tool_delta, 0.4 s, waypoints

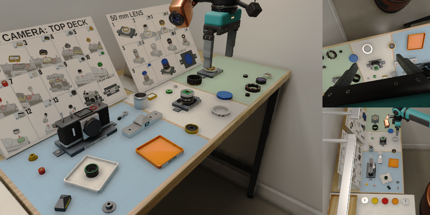R 155 223 665, 0 100 0, -64 0 -77, 110. Camera 419, 0 49 87, 100 1 0

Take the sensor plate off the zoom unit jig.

R465470554500500501500
